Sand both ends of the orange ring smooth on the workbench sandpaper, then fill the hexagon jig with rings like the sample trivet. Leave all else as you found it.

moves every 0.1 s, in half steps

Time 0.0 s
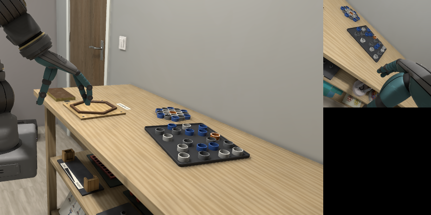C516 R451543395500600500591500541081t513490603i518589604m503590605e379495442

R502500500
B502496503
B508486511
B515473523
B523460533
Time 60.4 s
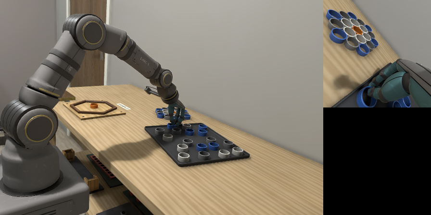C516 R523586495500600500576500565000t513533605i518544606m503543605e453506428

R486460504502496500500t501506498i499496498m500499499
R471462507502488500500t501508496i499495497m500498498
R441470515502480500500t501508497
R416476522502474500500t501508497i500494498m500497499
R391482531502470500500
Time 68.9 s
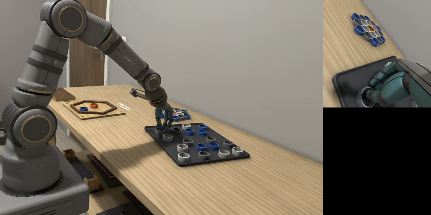C516 R511586480500600500569500573008t513529604i518550605m503550605e444499416

R500508500t500504500i500496500m500496500
Rt500504500i500495500m500496500
Ri500495500m500496500
R502496500t500504500i500496500m500496500
R502482500t499500500i500498500m501500500
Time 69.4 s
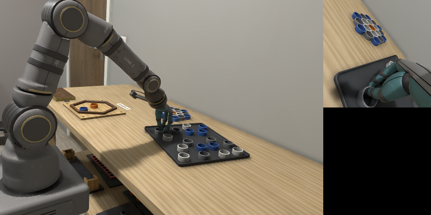C516 R511587480500600500569500573000t513533605i518544606m503544605e445499416

R500468500500498500500t500505498i499497498m500500499
R489462507502494500500t501509496i499494497m500499498
R472464515502490500500
R447470530502484500500m500497499
R424476543502478500500
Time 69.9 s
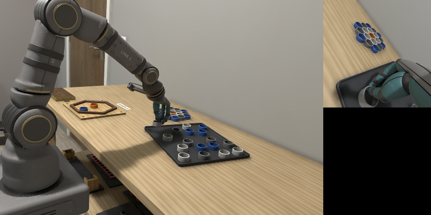C516 R507580483500600501565499576000t513535604i518544605m503544604e441497414

R404482555502474500500
R392484563502472500500
R387488565502472500500
R385490566504472500500
R385494566504472500500
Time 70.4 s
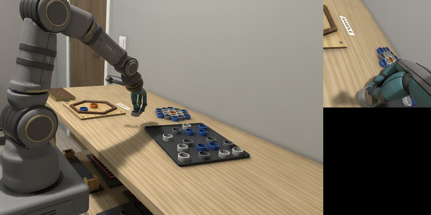C516 R484577496501600502548498588000t513535604i518544605m503543604e435496412

R383498566504472500500
R385502566502472500500
R385504566502474502500
R385506566502472502500
R385508566504472502500
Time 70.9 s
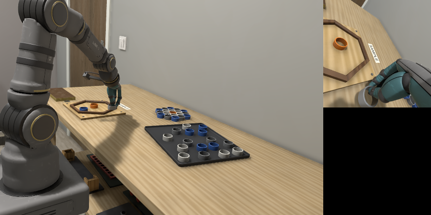C516 R458577510500600504529496596000t513535604i518544605m503543604e433497415

R394512560504472500500
R407512553504474500500
R430512540502478500500
R451508528502482500500
R474506515502488500500
